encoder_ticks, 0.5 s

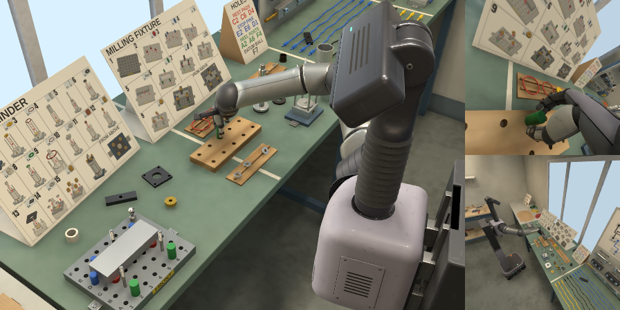R joints 122 72 38 88 -119 -62 88, 507 -477 887, 0 0 -100, 50 -87 0, 29, tips 12 18 105, 20 60 105, 5 60 105, -8 34 56. Torso joints 754. Base. Camera 54 645 1819, 26 -72 -65, -94 -34 -1
3438,2862,2477,3052,693,1346,3046,29,12,18,105,20,60,105,5,60,105,-8,34,56,754,0,0,2048

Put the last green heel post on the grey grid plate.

3438,2862,2477,3052,693,1346,3046,12,13,28,104,20,51,105,5,53,105,-8,34,56,754,0,0,2048
